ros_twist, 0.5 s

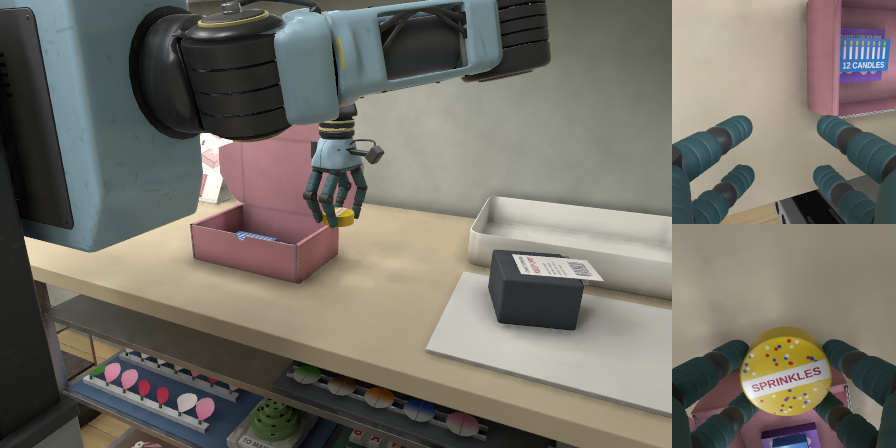R 411 -167 979, 0 -1 -100, -97 24 0, 44, tips 19 -29 131, 19 31 131, -19 26 131, -19 -23 131. L 379 236 1025, 12 -34 -93, -6 -94 34, 39, tips 19 28 131, 19 -27 131, -19 -28 131, -19 28 131. Base. Camera -280 -494 1223, 85 40 -33, 43 -90 1

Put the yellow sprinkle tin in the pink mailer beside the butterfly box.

right_twist: {linear: {x: 0.052, y: 0.178, z: 0.000}, angular: {x: -0.01, y: -0.01, z: 0.34}}
right_gripper: {position: 0.029}
right_thumb: {thumb_x: 0.000, thumb_y: 0.000, thumb_z: 0.000}
right_index: {index_x: 0.000, index_y: 0.000, index_z: 0.000}
right_middle: {middle_x: 0.000, middle_y: 0.000, middle_z: 0.000}
right_ring: {ring_x: 0.000, ring_y: 0.000, ring_z: 0.000}
left_twist: {linear: {x: 0.000, y: 0.002, z: -0.001}, angular: {x: 0.00, y: 0.00, z: 0.00}}
left_gripper: {position: 0.039}
left_thumb: {thumb_x: 0.000, thumb_y: 0.000, thumb_z: 0.000}
left_index: {index_x: 0.000, index_y: 0.000, index_z: 0.000}
left_middle: {middle_x: 0.000, middle_y: 0.000, middle_z: 0.000}
left_ring: {ring_x: 0.000, ring_y: 0.000, ring_z: 0.000}
cmd_vel: {linear: {x: 0.000, y: 0.000}, angular: {z: 0.000}}
